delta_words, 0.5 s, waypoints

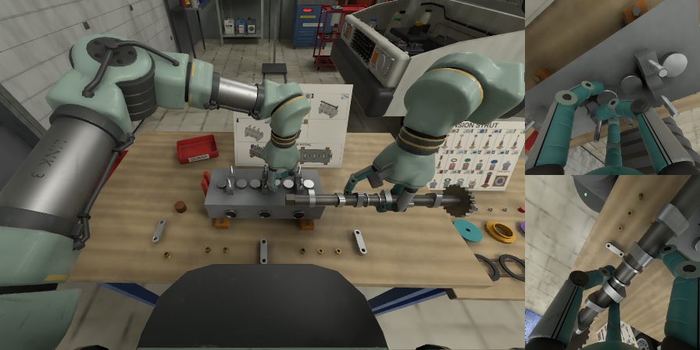R 254 362 235, 0 99 -14, -4 14 99, 54, tips 0 -4 145, 57 29 146, -30 22 147. L 45 443 373, -2 100 2, 100 2 -1, 27, tips 0 -17 122, 22 -10 149, -21 -9 149. Base. Head 0 48. Camera 1417, 0 75 67, 100 0 0

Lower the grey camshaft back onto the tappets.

R up 6 tipaway 0 close 15t500526481i494482499m507476494 L left 1 down 5 near 1 tipaway 0 close 15t500500500i490502497m509501497 B500500500 E500499
